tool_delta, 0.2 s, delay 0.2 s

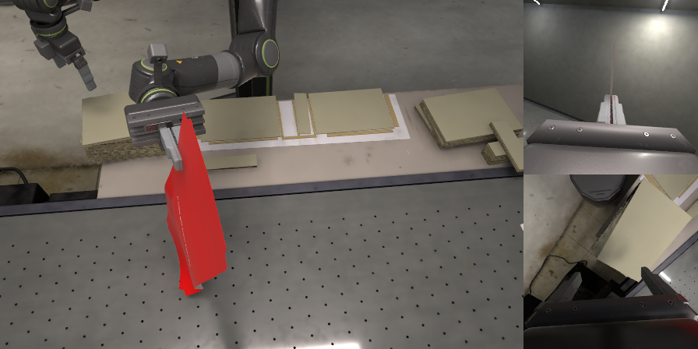R -447 689 735, 0 100 0, 77 0 -64, 110. L -110 459 323, 38 -21 -90, -92 -14 -36, 2. Camera 919, 0 84 54, 100 0 0

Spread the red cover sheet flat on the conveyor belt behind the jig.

R500500500500500500500 L456390506484493506499
